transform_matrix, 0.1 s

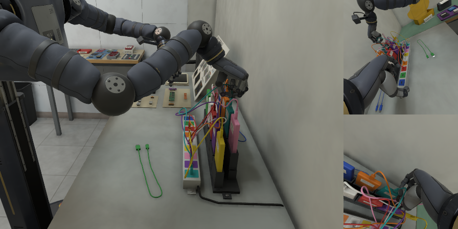R 662 -21 957, 3 -6 -100, 100 -3 4, 0, tips 17 38 106, 19 53 108, 6 46 62, -10 43 56, -22 41 51. L 443 233 915, 0 -24 -97, -42 88 -22, 44, tips 15 -6 120, 15 -87 121, 7 -43 74, -10 -40 66, -21 -39 60. Base. Camera 517 -775 1265, -5 90 -44, 100 6 1
right matrix: 0.036 0.999 0.034 0.662 0.998 -0.034 -0.055 -0.021 -0.054 0.035 -0.998 0.957; gripper: 0.000; thumb: 0.017 0.038 0.106; index: 0.019 0.053 0.108; middle: 0.006 0.046 0.062; ring: -0.010 0.043 0.056; little: -0.022 0.041 0.051
left matrix: -0.907 -0.422 0.004 0.443 -0.410 0.879 -0.243 0.233 0.099 -0.222 -0.970 0.915; gripper: 0.044; thumb: 0.015 -0.006 0.120; index: 0.015 -0.087 0.121; middle: 0.007 -0.043 0.074; ring: -0.010 -0.040 0.066; little: -0.021 -0.039 0.060
base: 0.000 0.000 0.000

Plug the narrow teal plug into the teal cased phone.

right matrix: 0.035 0.999 0.020 0.662 0.998 -0.033 -0.062 -0.021 -0.061 0.022 -0.998 0.944; thumb: 0.022 0.063 0.088; index: 0.025 0.030 0.089
left matrix: -0.907 -0.422 0.002 0.445 -0.410 0.879 -0.243 0.233 0.101 -0.221 -0.970 0.914; thumb: 0.015 -0.006 0.119; index: 0.015 -0.088 0.121; ring: -0.010 -0.040 0.067
